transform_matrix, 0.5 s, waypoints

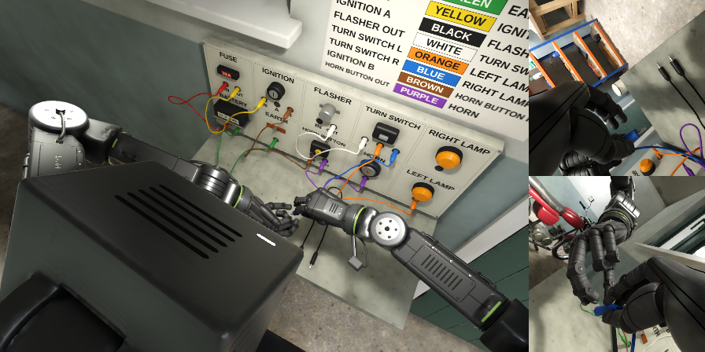R 425 18 176, 15 55 -82, -8 83 55, 4, tips 12 29 105, 20 45 105, 6 47 105, -9 35 48, -18 35 43. L 408 38 168, 77 -51 -40, 63 72 30, 22, tips 12 -22 105, 20 -56 105, 5 -56 105, -9 -34 55, -18 -32 50. Base. Camera 81 -81 868, 47 27 -84, 48 -88 -1
right matrix: -0.985 -0.084 0.152 0.425 0.014 0.833 0.554 0.018 -0.173 0.548 -0.819 0.176; gripper: 0.004; thumb: 0.012 0.029 0.105; index: 0.020 0.045 0.105; middle: 0.006 0.047 0.105; ring: -0.009 0.035 0.048; little: -0.018 0.035 0.043
left matrix: -0.133 0.629 0.766 0.408 0.477 0.718 -0.507 0.038 -0.869 0.298 -0.395 0.168; gripper: 0.022; thumb: 0.012 -0.022 0.105; index: 0.020 -0.056 0.105; middle: 0.005 -0.056 0.105; ring: -0.009 -0.034 0.055; little: -0.018 -0.032 0.050
base: 0.000 0.000 0.000

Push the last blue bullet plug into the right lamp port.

right matrix: -0.904 -0.271 0.329 0.454 -0.122 0.904 0.410 -0.050 -0.409 0.330 -0.851 0.192; gripper: 0.000; thumb: 0.015 0.044 0.100; index: 0.019 0.039 0.103; middle: 0.005 0.041 0.102; ring: -0.009 0.036 0.047
left matrix: -0.130 0.620 0.774 0.408 0.456 0.731 -0.508 0.020 -0.881 0.287 -0.377 0.184; gripper: 0.021; index: 0.020 -0.055 0.105; ring: -0.009 -0.034 0.054
